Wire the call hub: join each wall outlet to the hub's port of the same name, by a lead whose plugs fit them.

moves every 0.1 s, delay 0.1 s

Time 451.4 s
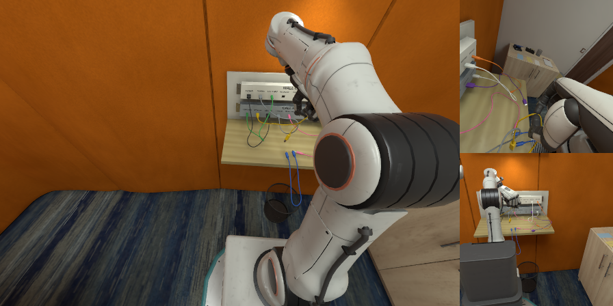C548 R574586372509599506584496446000t525556654i526577657m509564590r486561580l469559573e540533278

R494483509489489491500t500504498
R494483509488488491500t500505498i501495497r500500499
R494483509488488491500t500506498i501494497
R494483509488489491500t500507497i501493496l500501499
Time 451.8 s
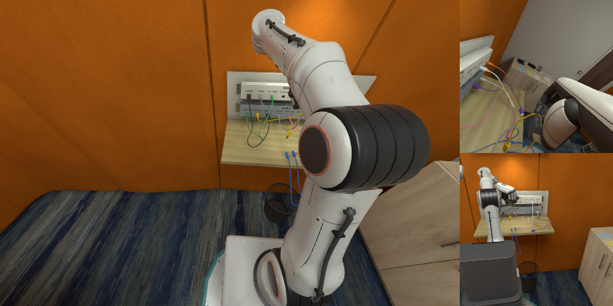C548 R572579375521597491590477464000t525557654i527577657m509564590r486561580l469559573e538535284

R494483508488489492500t500507497i501492496m500500499
R494484507489490492500t500508496
R497490504494494495500
hold
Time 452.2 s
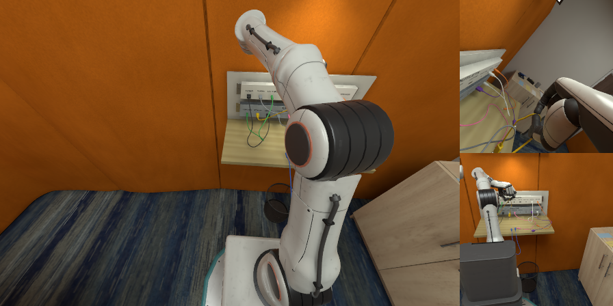C548 R570573378534592480591463481000t525557654i526577657m509564589r486561580l468560572e535537290

R501499498500499500500
R501499498
hold
hold
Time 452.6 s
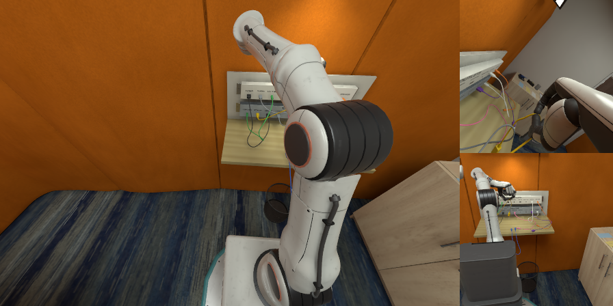C548 R570572378535591480591461484000t525557654i526577657m509564589r486561580l468560572e535537290

hold
hold
R501499498
hold
